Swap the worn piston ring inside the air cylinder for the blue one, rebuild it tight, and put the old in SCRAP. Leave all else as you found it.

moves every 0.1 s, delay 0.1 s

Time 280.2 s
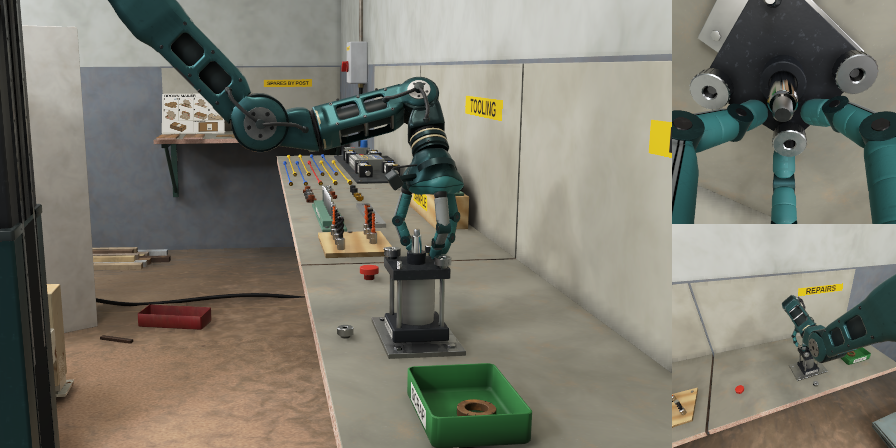C512 R539572561500600500478500598033t500477652i520512652m476514653e470520572

R512499507m503498499
R507499518m499500500
R507500525
R510500528
R505500525i490494497
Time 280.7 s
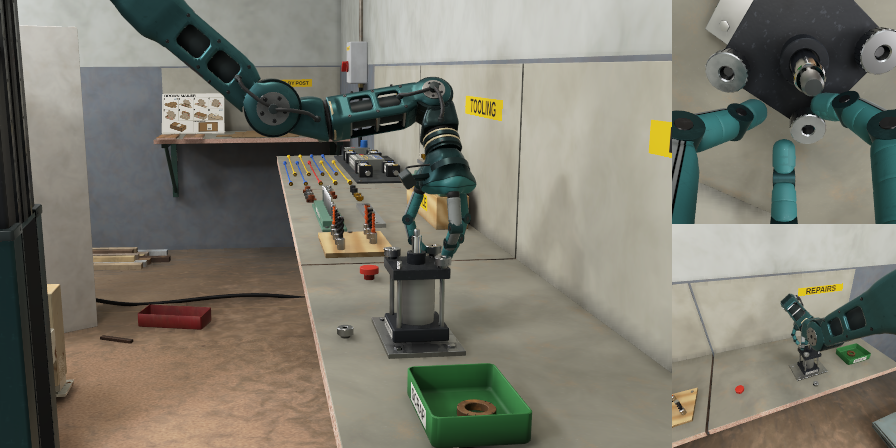C512 R543572565499600500478500598037t500477653i529517655m480512652e475515576

R495500517i490494497
R484501504i497498499
R479499495i501500500
R474500493
R469502492t500502499
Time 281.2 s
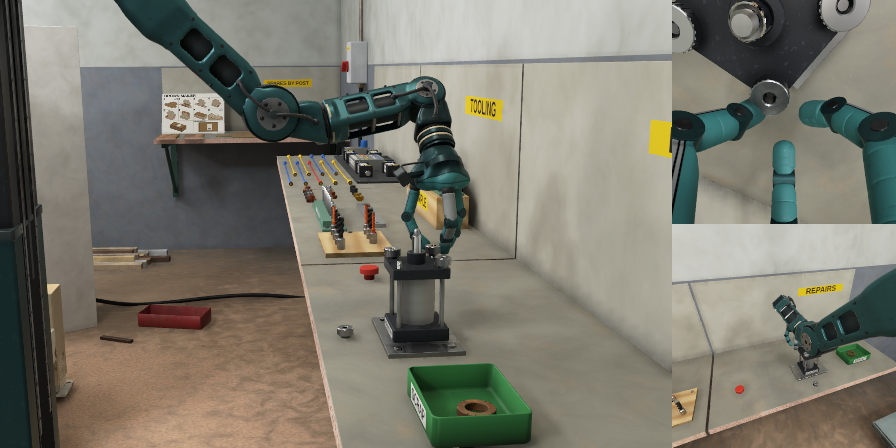C512 R541572571502600500477500597034t500471654i520511652m479512652e469521576

R478501492t500509497
R495498489t500510496
R505500485t500504498
R509502484t500501500
R511502483t500498502
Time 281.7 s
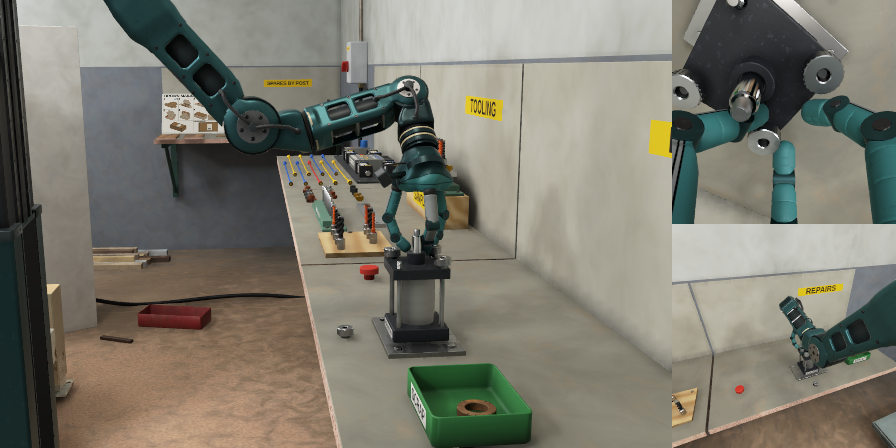C512 R534572565500600500478500598032t500478651i521512652m476514653e466523573

R512502484t500498501m505497499
R514500488m508495498
R515499494m508495498
R512499508m503498499
R508500519m499500500
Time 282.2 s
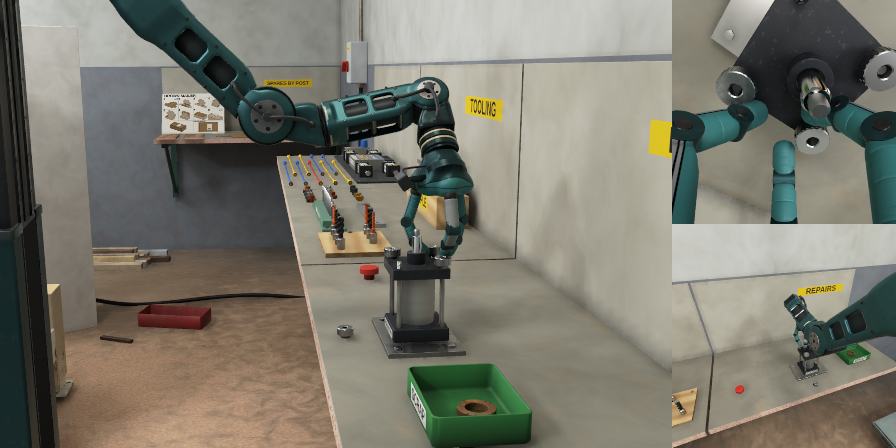C512 R542572559500600500479500598030t500477652i521512652m481511652e473517572

R508500525
R510500527i494497499
R504500524i490494497
R494501517i490494497
R484501504i497498499
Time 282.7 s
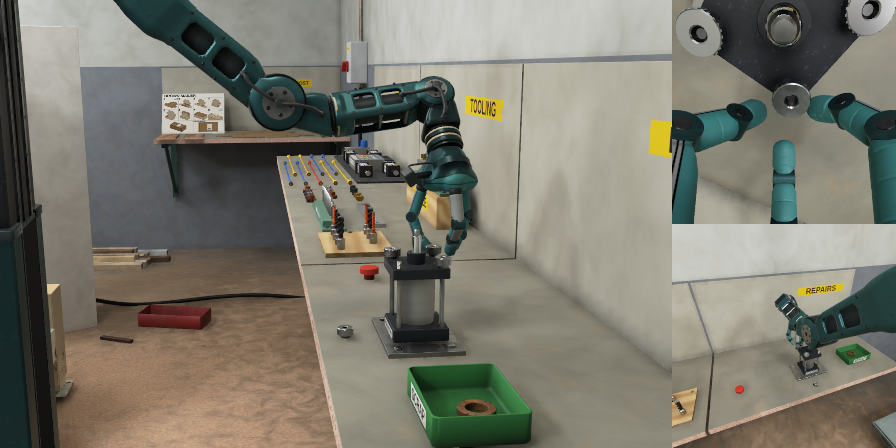C512 R543572571500600500478500598031t500476652i521512652m480512652e474516578

R479499495i500500501
R474500493
R469501492
R479501492t500510498i501500500
R495499489t500511497
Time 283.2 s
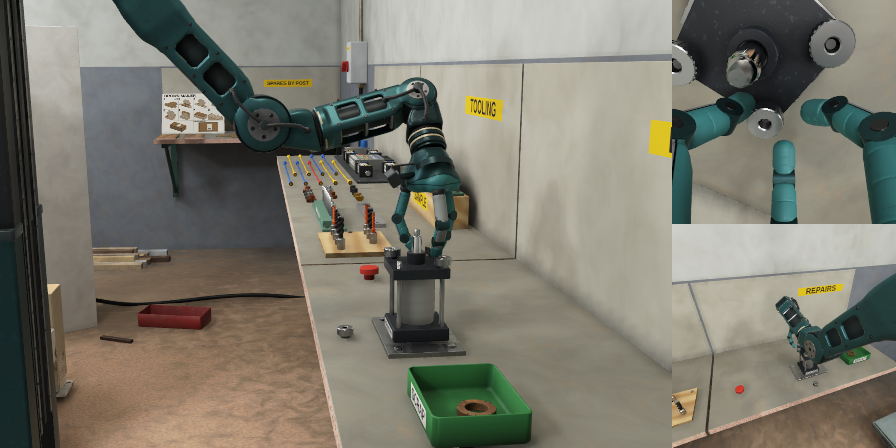C512 R534572568500600500478500598034t500471654i520512653m480512652e465524575

R505500486t500504499
R508501485t500499500
R506501487
hold
R498501494m507496498
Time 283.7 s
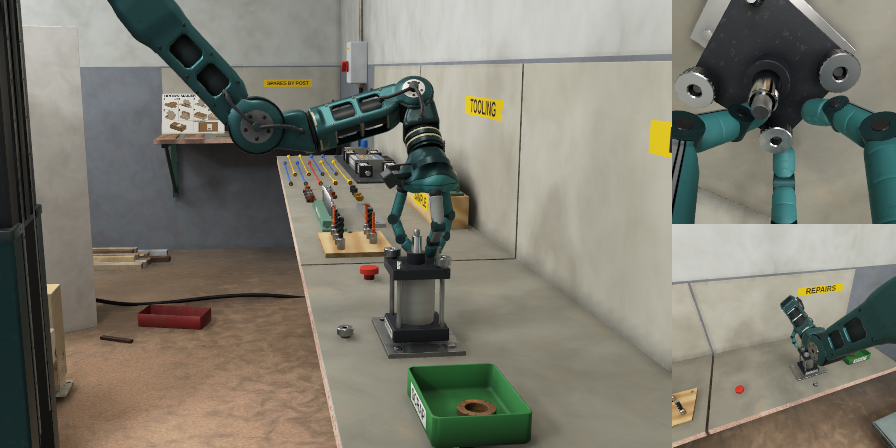C512 R536572564500600500478500598036t500477652i521512653m473516654e466523573

Rm509495498
Rm512493497
Rm514492496
R503502494m515491495
R508501490m516491494
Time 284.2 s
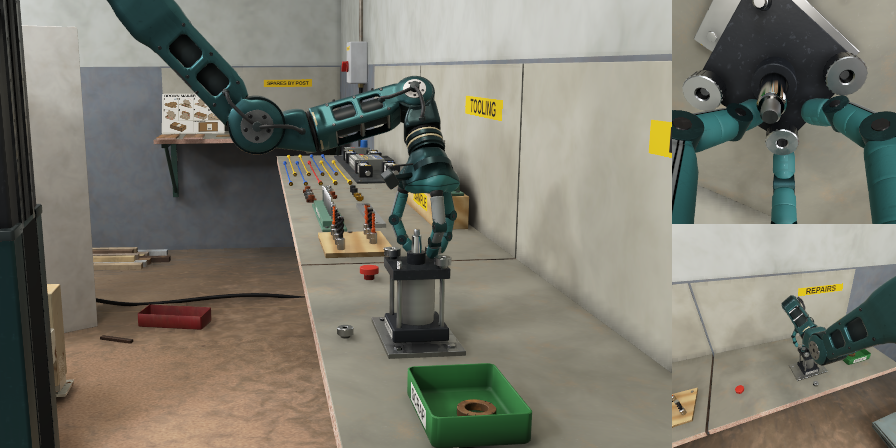C512 R536572563500600500478500598036t500476652i521512653m473516655e467522573

R512501489m516491494
R515500492m515492494
R512500503
R508500515m497502502
R507500523m492505503
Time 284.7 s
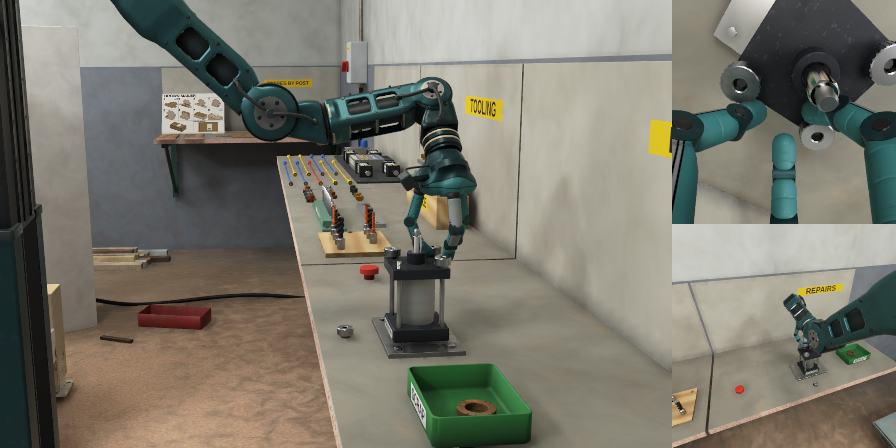C512 R542572560499600500479500598025t500476652i523513653m489506648e473517573

R510499529i496498499m491505504
R507500527i491495497
R497501519i489494496
R486501506i496498498
R479499496i500500501
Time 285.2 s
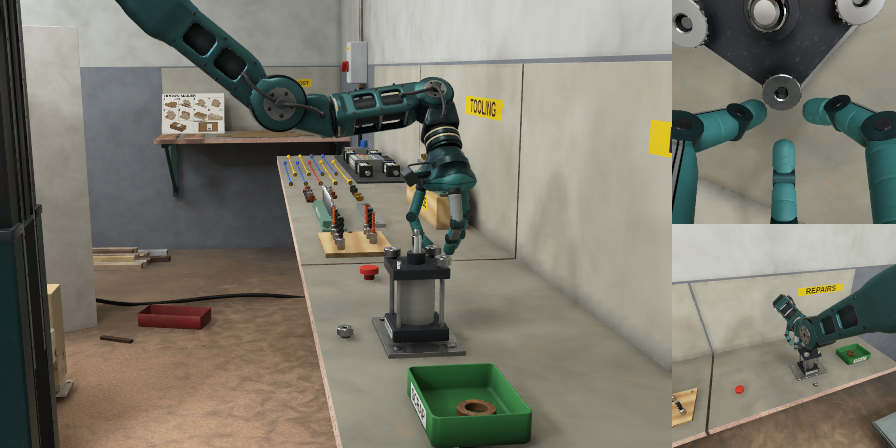C512 R543573572500600500478500598030t500476652i520511652m480512652e472517578

R476499493i502501501
R469501493
R475501493t500509498
R492499490t500511497
R504499485
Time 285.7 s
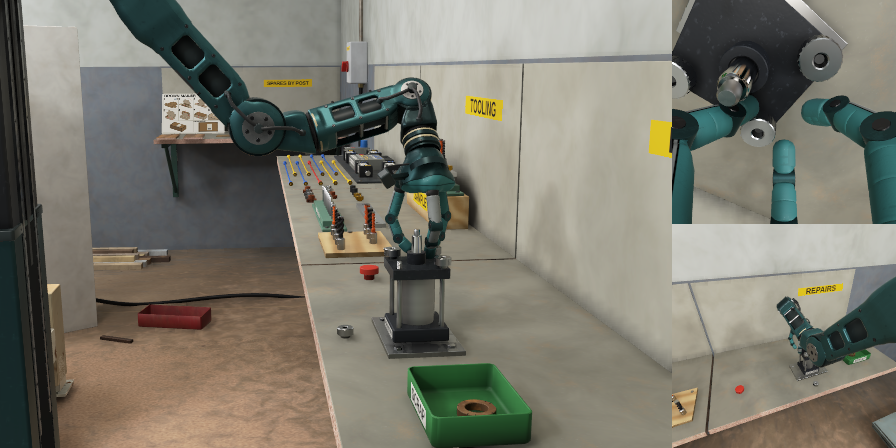C512 R533572568500600500478500598032t500475653i521512652m480512652e465524575

R508502484t500501500
R511502484t500498501
R513501483t500498501
R514500485t500498500m507496498
R515500492t500499500m508496497
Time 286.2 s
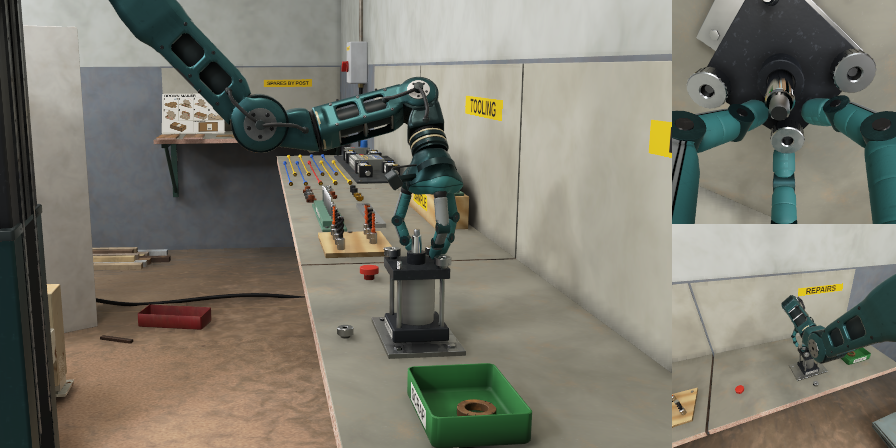C512 R539572561500600500478500598034t500477652i521512652m476514654e470520572

R512500506m503498499
R508500517t500498501m500500499
R508500523m499501500
R511500527i495497499
R506500524i490494498
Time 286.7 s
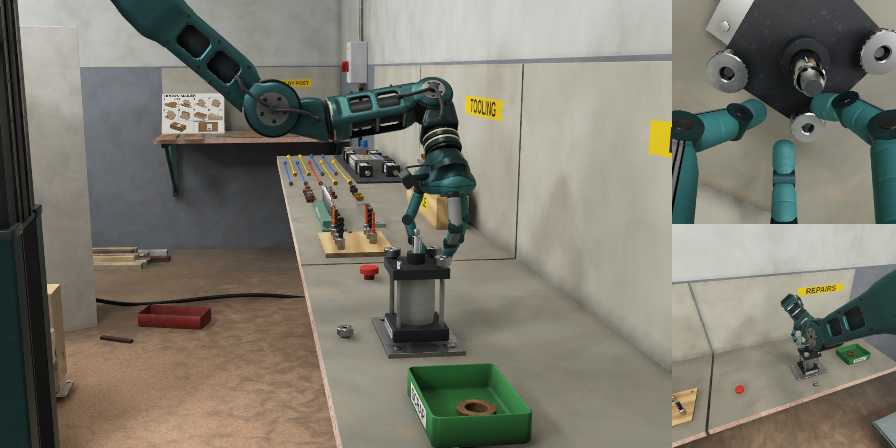C512 R543572565499600500478500598038t500476653i529517655m480512652e475515575

R496500518i489494497
R485501507i496498499
R480499496i500500499m500500501
R485499487i502501501
R489502481500500502500t500503499
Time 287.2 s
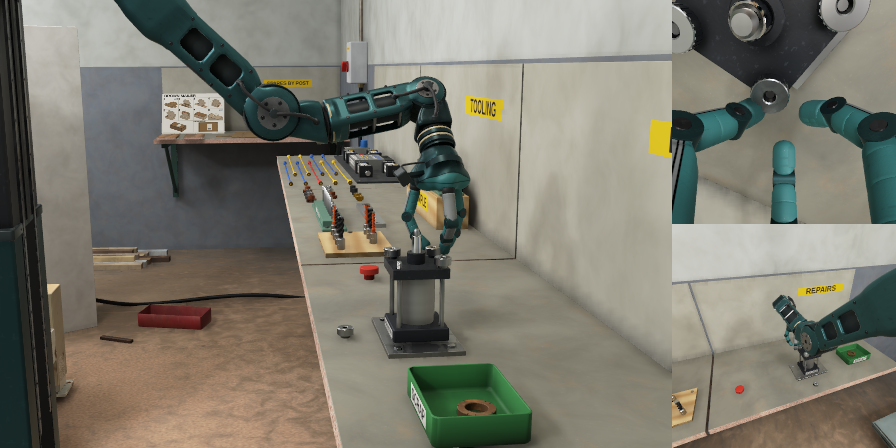C512 R541572570502600500478500597033t500471654i519511652m479512652e470520576

R494501487500486501500t500506498
R499499495500469500500
R500500500500459500500
R502501500500458500500t500499500i500500499
R501501499500471500500t500499500
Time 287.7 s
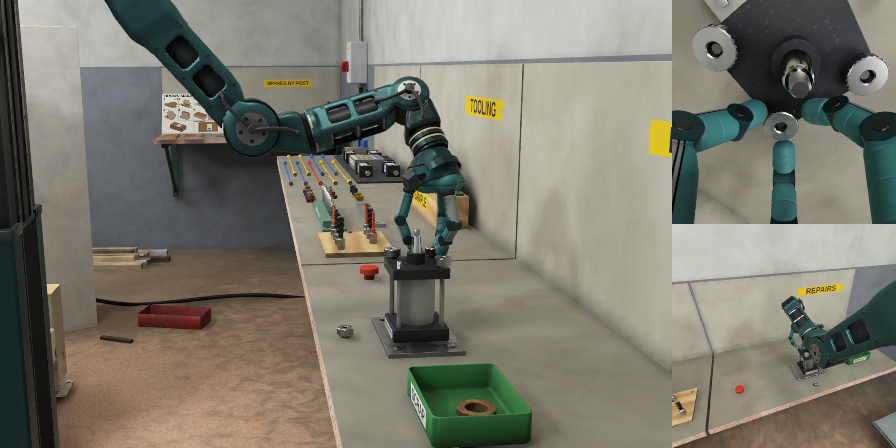C512 R538572566500600500437500578031t500477652i521512653m480512653e462527572

hold
R499499499500498499500
hold
hold
hold
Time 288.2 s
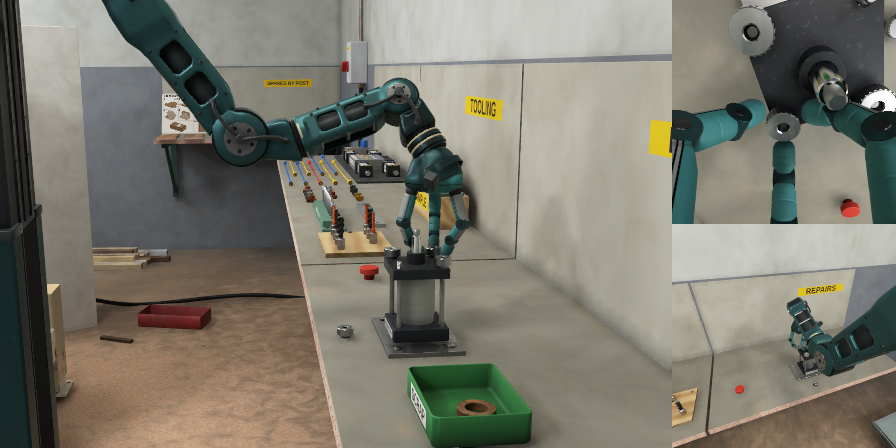C512 R539572565501600500424500565031t500476652i521512652m480512653e460528571

hold
hold
R499501500
hold
hold
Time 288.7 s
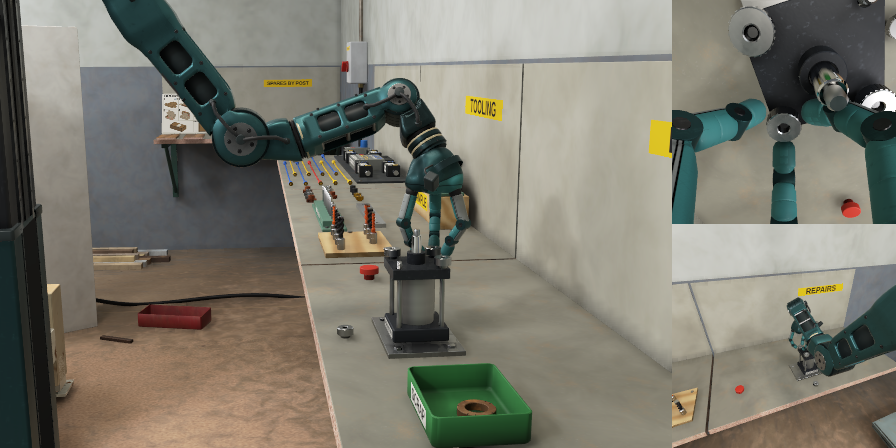C512 R538573565500600500424500565031t500476652i521512652m480512653e460528571

hold
Rt500504500i497498500m504497500
Rt500505500m505497500
Ri496498500
Rt500505500i496498500m505497499
R500500500500500501500t500499500i496498500m501500499
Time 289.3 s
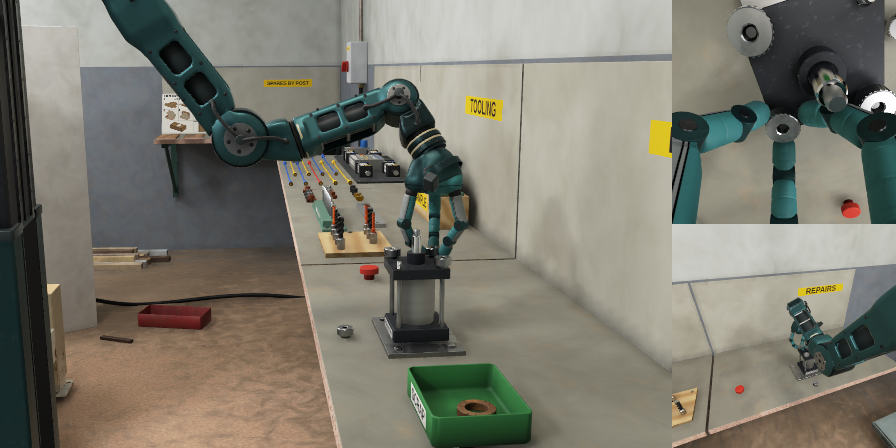C512 R538573565501600500424500565024t500479653i518510652m483510653e460528571

Ri499499500
Rt500511495i489493494m514492493
Rt500523488i476486483m527484482
Rt500524487i474485481m529483480
Rt500522488i474485482m528484481
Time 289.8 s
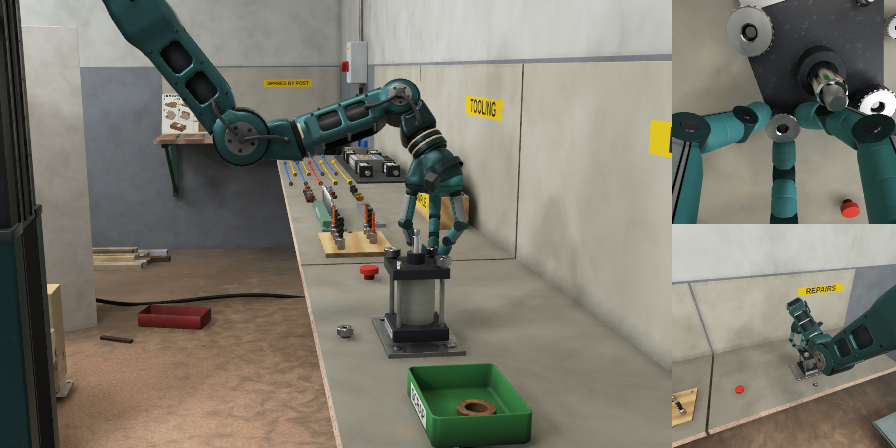C512 R538573565500600500424500565019t500481652i515509651m485509652e461528571

R500499500500502499500
R500499500500509499500i475486483
R500499500500516500500
R500499500500520501500
R500499500500523500500
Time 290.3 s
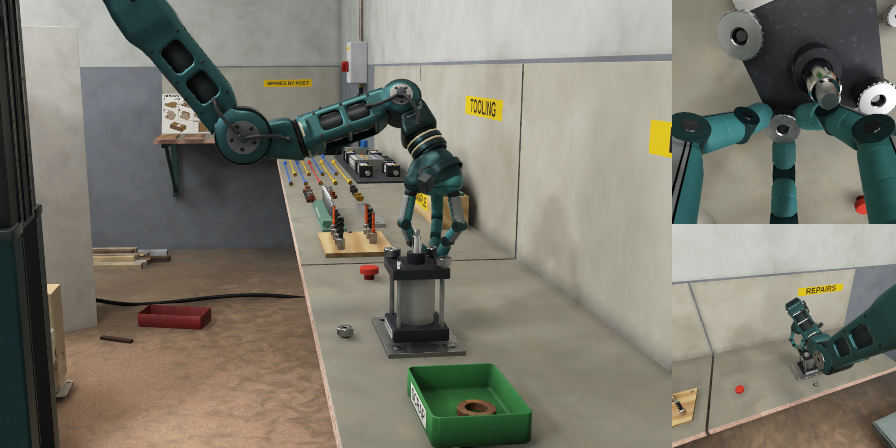C512 R539573565500600500436500577019t500482652i515509651m485509652e463526573

R500499500500527500500
R500499500500529500500
R500499500499530500500
R499499500499529500500
R499499500500527501500
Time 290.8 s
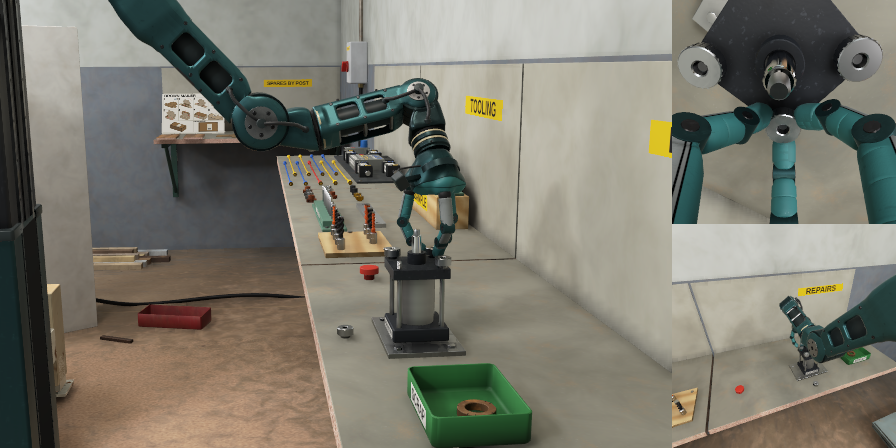C512 R539573566500600500481500598019t500482652i515509651m485509652e470519575

R499499500500524501500
R499499500500520500500
R499498500500515500500
hold
Rt500524486i472484480m531483477
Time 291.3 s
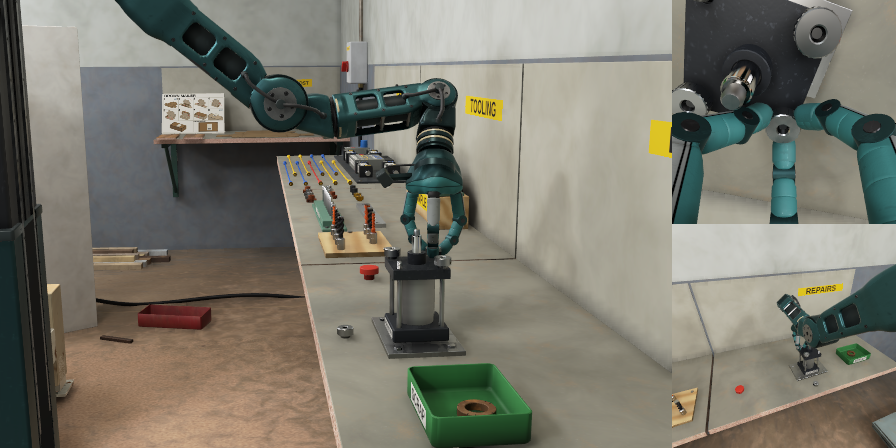C512 R539573566500600500518500598019t500482652i515509651m485509652e476513575

R499499500500500500500t500521489i475486484m528485481
Rm528485481
Ri475486484m528485481
Rt500513494i484491491m518490490
R499498500t500502499i497498499m503498499
Rt500499500i501500500m499500500
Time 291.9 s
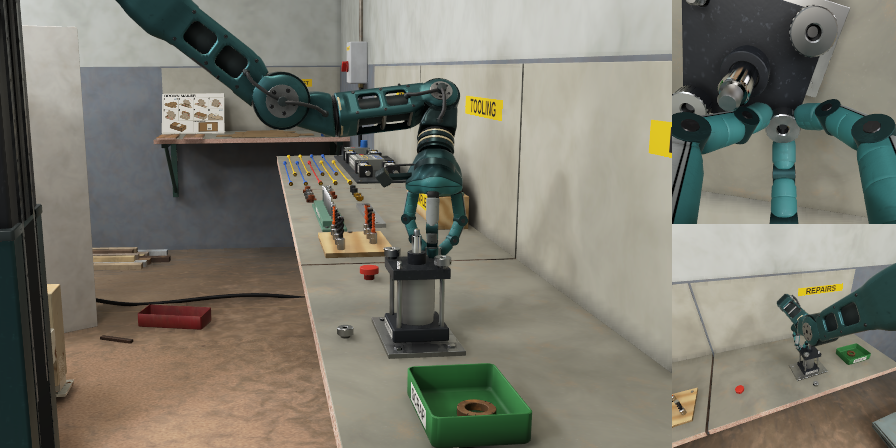C512 R539573566500600500518500598020t500481652i515509652m484509652e476513575

Rt500499500i501501500m499501500
Rt500499499i501501499m499501499
Rt500498499i502501499m499501499
hold
Rt500499500
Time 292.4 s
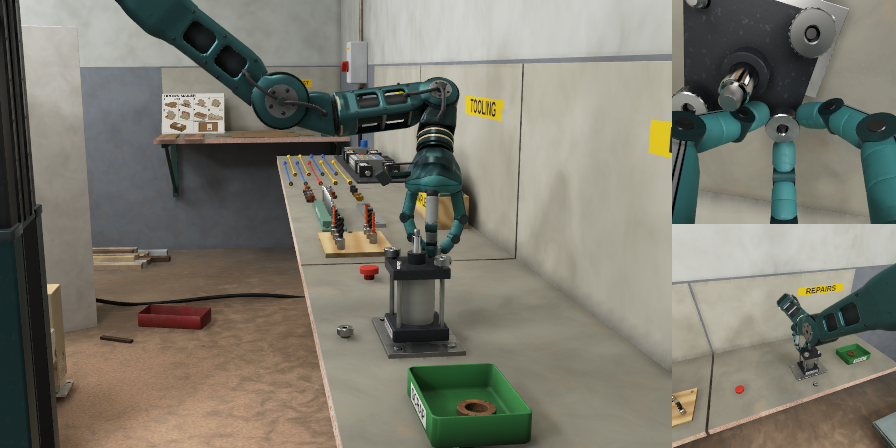C512 R538572566500600500518500598027t500478651i518510651m481511652e476513575

hold
hold
R500501500500495500500
R500501500500482500500
R500500500500471500500i501500501m498501501
R500499500500466500500t500499501i502501501m498501500
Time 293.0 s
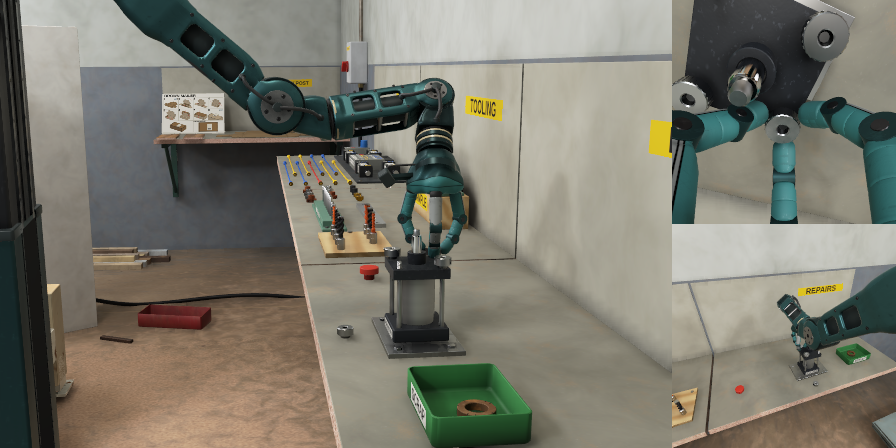C512 R539573566500600500495500600027t500478651i519511651m481511652e472518575

R500500500500466500500
R499500500500466500500
R500500500500471500500
R500500499500484499500
hold
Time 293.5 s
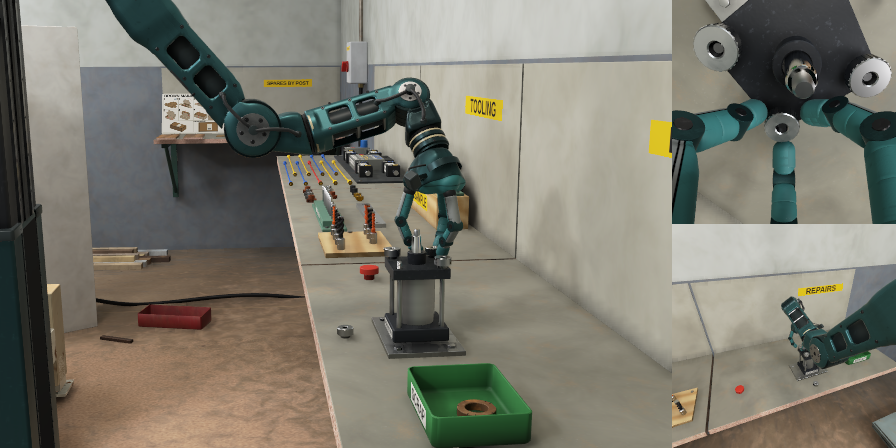C512 R539572566500600499446501584030t500477652i520512652m480512652e464525573

hold
hold
Rt500504500i497498500m503498500
Rt500505500
Rt500505500m503498500
Rt500500499i497498501m504498501
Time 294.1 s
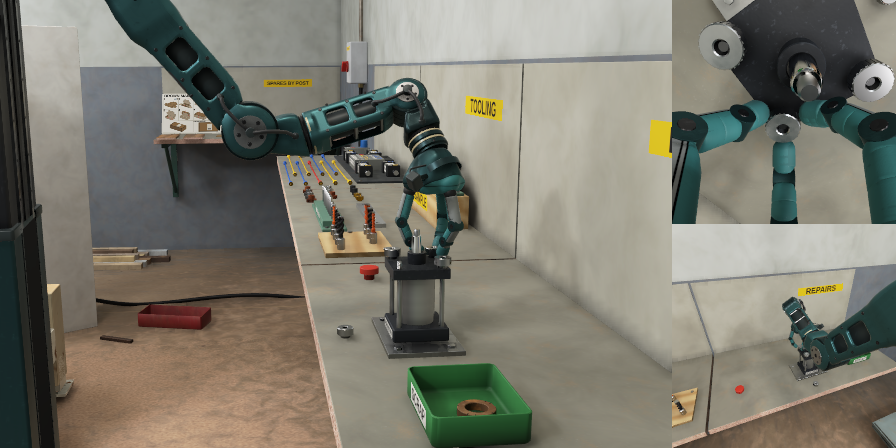C512 R538573565500600500446501584025t500480653i518510652m482511652e464525573

Rt500499499i497498500m504498500
Rt500501500i501500500m501500500
Rt500512496i489493494m512493493
Rt500524489i475485483m525485483
Rt500532480i464479470m536479470
Ri466480471m535480471
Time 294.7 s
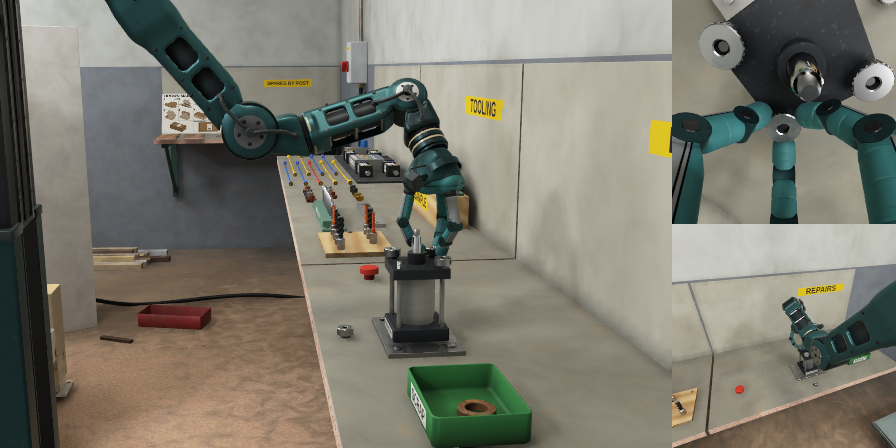C512 R539573565500600500446501584020t500482652i515509652m484509652e464525573

R500499501500502500500i466480472
R499499501500508500500t500528483i468481474m533481474
R499499501500514500500t500523487i474484481m527484481
R500499501500519501500t500524486i472484480m528483479
R499499501500523501500
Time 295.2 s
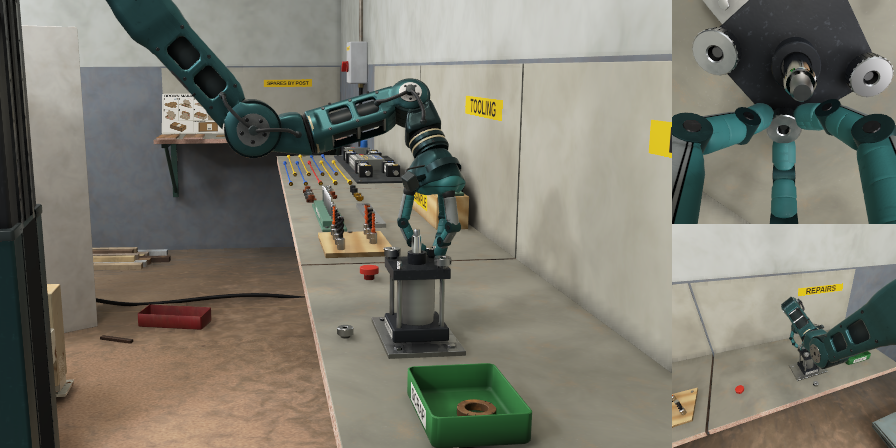C512 R539573565500600500458501591019t500482652i515509651m484509652e467523574

R499499500500525500500t500523487i474484481m527484481
R499499500500526500500t500525485i471483478m530482477
R499499500500525500500t500527484i469482476m531481475
R499499500500522500500
R499499500500518500500
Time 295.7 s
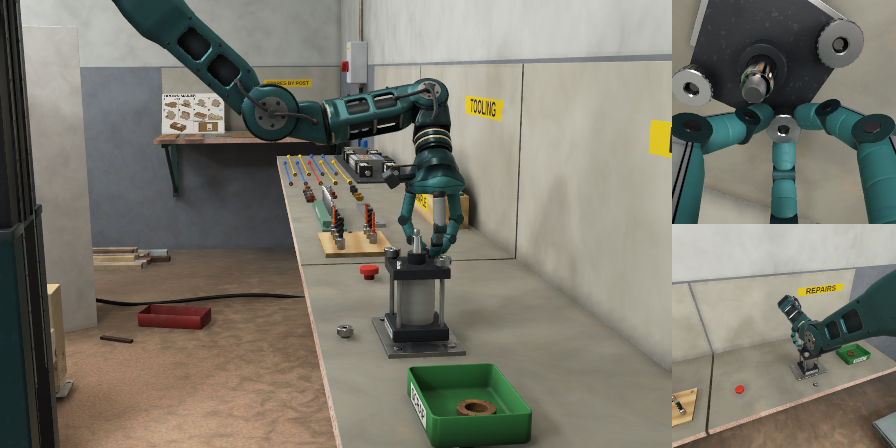C512 R539573565500600500502500600019t500482652i515509651m484509651e474516575

R499499500500513500500
R499499500500507500500
Rt500529482i467480473m534480472
Rm534480472
Rm534480472
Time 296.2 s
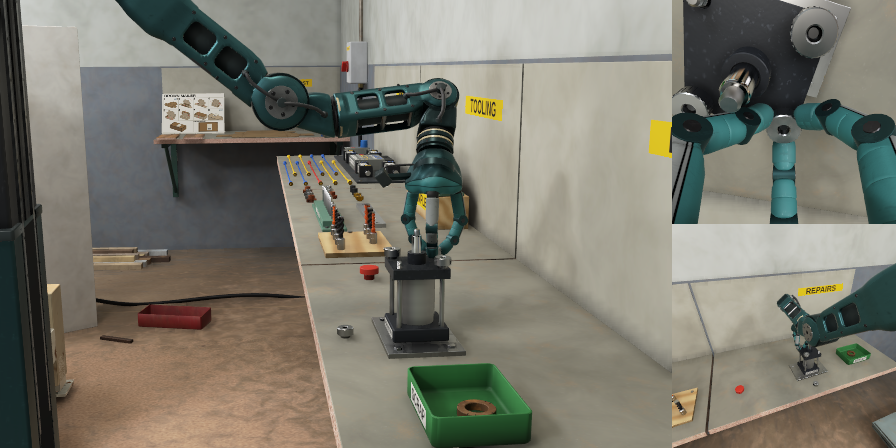C512 R539573565500600500518500598019t500482652i515509651m484509652e476514575

Rt500519490i478487485m523487485
Rt500503498i496497498m504497498
R500498501t500499500i501500500m499500500
Rt500499500i501501500m499501500
R500499500t500499500i501501500m499501500
Rt500499499i501501499m499501499
Rt500495500i505503500m495503500
Rt500494500
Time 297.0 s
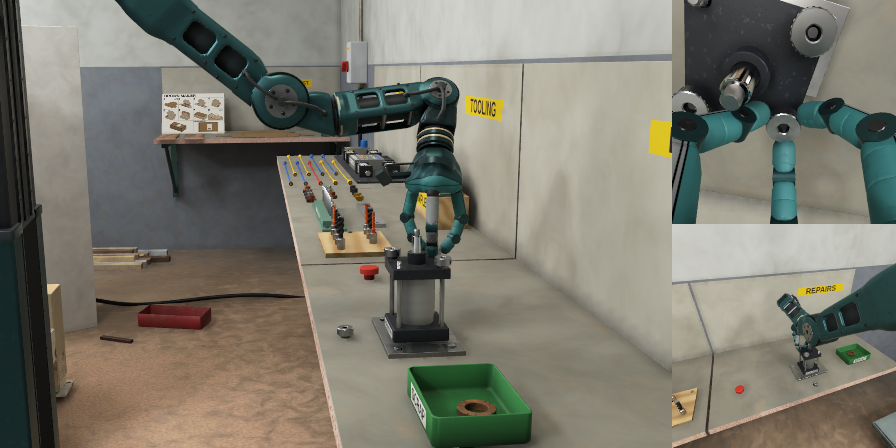C512 R539572565500600500518500598027t500478652i518511651m481511652e476513575

hold
Rt500498500
hold
hold
R499495500
R499485500500497500500
